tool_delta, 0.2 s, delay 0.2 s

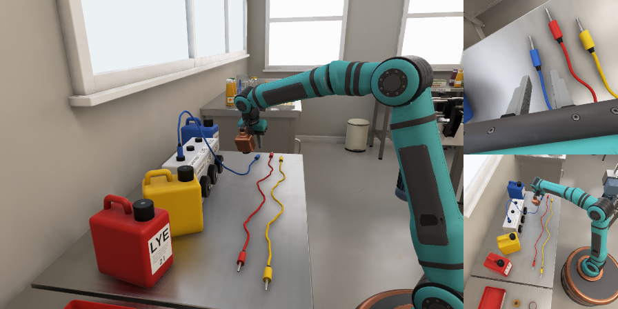R 96 412 1279, 17 92 36, 90 0 -43, 30. Camera 497, -1 34 94, 100 2 0

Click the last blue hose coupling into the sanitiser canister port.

R507494537502503494500
